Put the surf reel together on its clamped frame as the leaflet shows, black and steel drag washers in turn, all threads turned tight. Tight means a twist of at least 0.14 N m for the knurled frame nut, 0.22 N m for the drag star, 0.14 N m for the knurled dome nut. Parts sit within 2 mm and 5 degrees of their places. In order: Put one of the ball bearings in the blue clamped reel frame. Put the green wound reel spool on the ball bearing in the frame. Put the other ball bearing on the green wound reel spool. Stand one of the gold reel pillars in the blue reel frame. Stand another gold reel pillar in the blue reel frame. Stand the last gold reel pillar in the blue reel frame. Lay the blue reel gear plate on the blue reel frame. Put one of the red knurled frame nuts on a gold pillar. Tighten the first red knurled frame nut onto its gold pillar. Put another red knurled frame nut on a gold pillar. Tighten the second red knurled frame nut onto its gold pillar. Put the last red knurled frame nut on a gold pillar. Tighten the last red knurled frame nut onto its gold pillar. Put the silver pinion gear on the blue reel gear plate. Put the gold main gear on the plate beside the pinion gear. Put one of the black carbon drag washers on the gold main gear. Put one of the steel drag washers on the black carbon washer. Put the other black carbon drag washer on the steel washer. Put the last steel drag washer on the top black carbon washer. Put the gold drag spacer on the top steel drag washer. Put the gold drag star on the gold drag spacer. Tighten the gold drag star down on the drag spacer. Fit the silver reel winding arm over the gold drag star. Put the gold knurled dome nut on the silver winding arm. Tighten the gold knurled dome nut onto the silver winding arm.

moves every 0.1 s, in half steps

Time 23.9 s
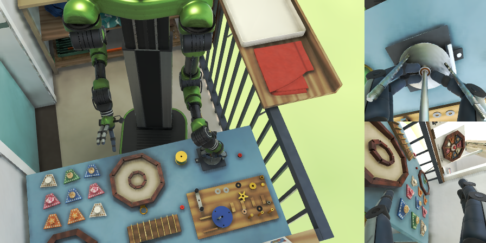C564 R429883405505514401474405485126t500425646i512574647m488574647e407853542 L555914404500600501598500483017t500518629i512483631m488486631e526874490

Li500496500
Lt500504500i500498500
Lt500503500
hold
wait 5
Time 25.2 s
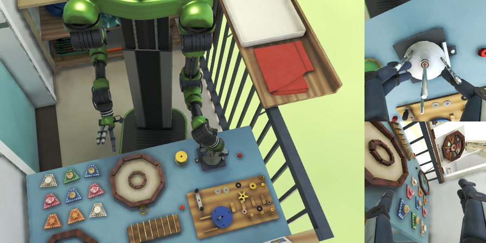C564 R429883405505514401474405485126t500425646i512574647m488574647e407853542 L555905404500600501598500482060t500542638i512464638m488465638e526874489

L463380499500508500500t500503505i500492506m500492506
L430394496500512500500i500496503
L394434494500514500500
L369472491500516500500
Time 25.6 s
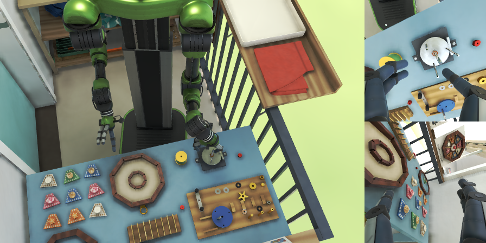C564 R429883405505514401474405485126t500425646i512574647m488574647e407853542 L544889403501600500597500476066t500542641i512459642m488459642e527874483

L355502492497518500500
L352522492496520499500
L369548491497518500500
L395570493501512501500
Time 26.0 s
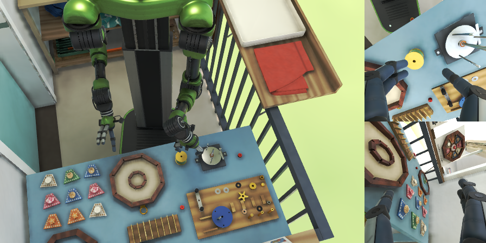C564 R429883405505514401474405485126t500425646i512574647m488574647e407853542 L522892401502600499594498467066t500542641i512459642m488459642e528874482

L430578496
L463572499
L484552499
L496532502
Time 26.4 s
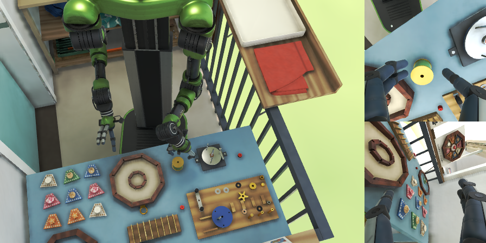C564 R429883405505514401474405485126t500425646i512574647m488574647e407853542 L516903401501600500594499465066t500542641i512459642m488459642e528874483

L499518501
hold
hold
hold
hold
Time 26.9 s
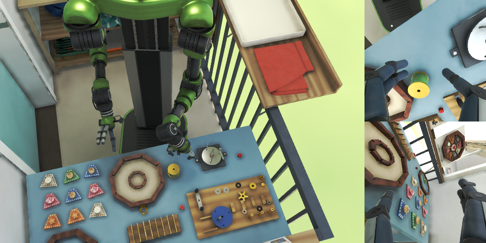C564 R429883405505514401474405485126t500425646i512574647m488574647e407853542 L516904401501600500594499465066t500542641i512459642m488459642e529874484

L489494479501508501500
L477486457501516501500
L460482428501526501500
L451482414500532503500
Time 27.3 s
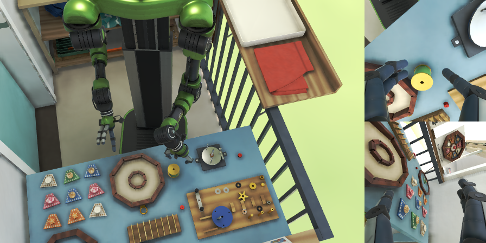C564 R429883405505514401474405485126t500425646i512574647m488574647e407852542 L512902394500600501590500457066t500542641i512459642m488459642e527874479

L454490423499528501500
L467498442499522501500
L480504465500514500500
L489504482
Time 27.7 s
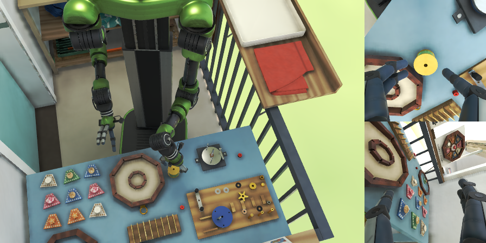C564 R429883405505514401474405485126t500425646i512574647m488574647e407853542 L507901385500600501584501447066t500542641i512459642m488459642e523873470

hold
L497502497
hold
hold
hold
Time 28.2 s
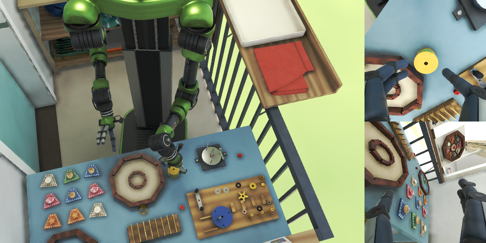C564 R429883405505514401474405485126t500425646i512574647m488574647e407853542 L506901384500600501584501446066t500542641i512459642m488459642e522873469

L501520501499500501500
L504538501497500500500
L504554501
L503558503
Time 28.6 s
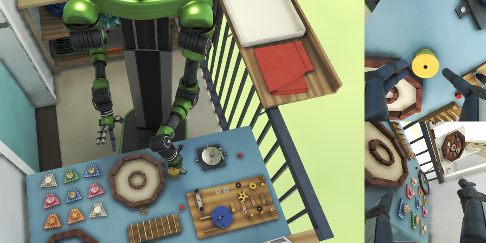C564 R429883405505514401474405485126t500425646i512574647m488574647e407853542 L507906384500600500584500446066t500542641i512459642m488459642e523873470

L501554501
L500546500
L499532501
hold
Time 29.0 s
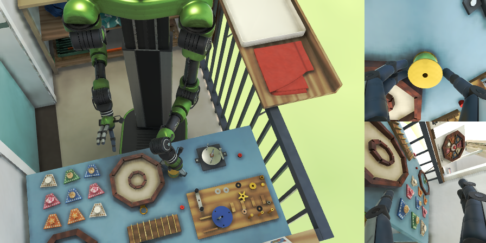C564 R429883405505514401474405485126t500425646i512574647m488574647e407853542 L506913384500600500584500446066t500542641i512459642m488459642e524874472

hold
hold
hold
Lt500496495i500505495m500504495
Lt500495493i500506493m500505493
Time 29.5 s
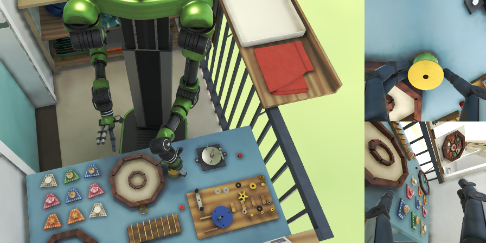C564 R429883405505514401474405485126t500425646i512574647m488574647e407853542 L506913384500600500584500446062t500540639i512462640m488462640e524874472

Lt500495493m500505493
Lt500495493i500504493m500504493
Lt500495494i500504494m500505494
Lt500495496i500504496m500505496
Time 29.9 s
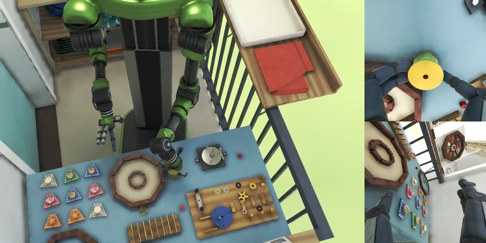C564 R429883405505514401474405485126t500425646i512574647m488574647e407853542 L506913384500600500584500446049t500534631i512468632m488468631e524874472

Lt500500499i500504498m500505498
Lt500501501i500499500m500505500
Lm500505500
Lt500497499i500501500m500500499
Lt500493497i500503499m500501499
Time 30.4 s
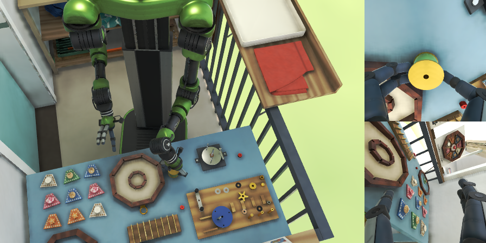C564 R429883405505514401474405485126t500425646i512574647m488574647e407853542 L506913384500600500584500446048t500535631i512468631m488472631e524874472

Lt500490496i500506498m500503498
Lm500505498
Lt500492497i500507498m500507498
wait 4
L501500501
hold
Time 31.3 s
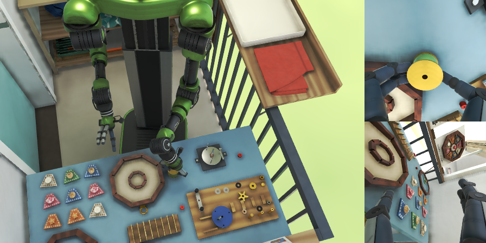C564 R429883405505514401474405485126t500425646i512574647m488574647e407853542 L507914384500600500584500446044t500532629i512469631m488471630e524874472

hold
L501478501
L507456504500498500500
L533434514500490500500
L565424527500482500500
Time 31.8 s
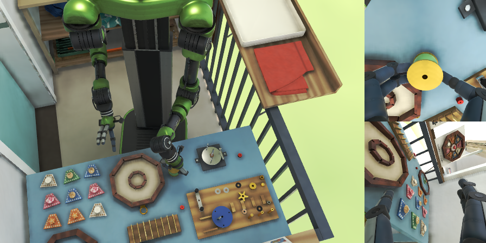C564 R429883405505514401474405485126t500425646i512574647m488574647e407853542 L509907385500600499585500448044t500532629i512469631m488471630e524874473

L594420540500476500500
L611420548500472500500
L619422550500472500500
L622424553501472499500
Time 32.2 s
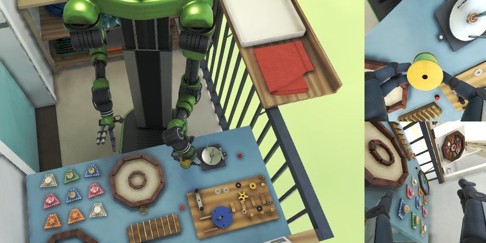C564 R429883405505514401474405485126t500425646i512574647m488574647e407853542 L524895391499600499591500459044t500532629i512469631m488471630e526874476

L622424553501472499500
L622426553501470499500
L622432553501472499500
L614442551501474499500
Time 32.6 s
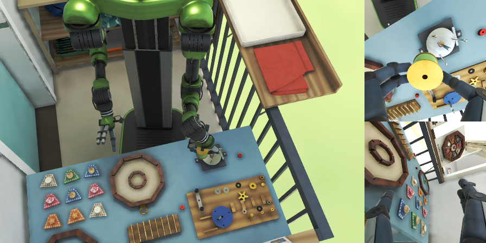C564 R429883405505514401474405485126t500425646i512574647m488574647e407852542 L543884399499600499596501474044t500532629i512469631m488471630e527874478

L586472539501480499500
L553504525
L527520512501492499500
L512518505
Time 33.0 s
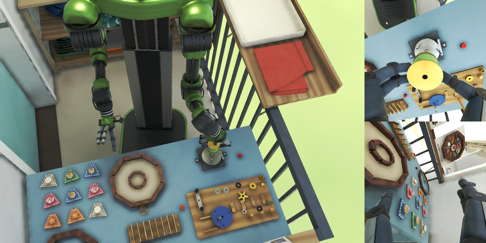C564 R429883405505514401474405485126t500425646i512574647m488574647e407853542 L554881404499600499598501482044t500532629i512469631m488471630e528874479

hold
L503506500
hold
hold
